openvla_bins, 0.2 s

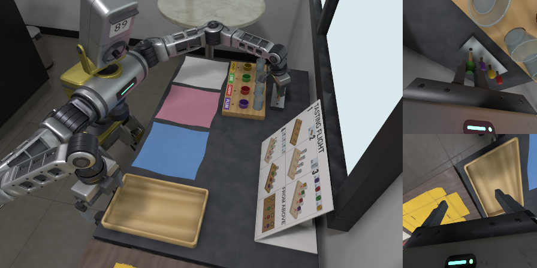R -257 178 763, -1 68 73, 43 -66 62, 110. L 352 -187 1266, 27 60 76, -27 -71 65, 19. Base. Camera 1665, 1 -68 -73

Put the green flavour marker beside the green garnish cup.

128 128 128 128 128 128 255 128 115 113 128 128 128 0 128 128 128
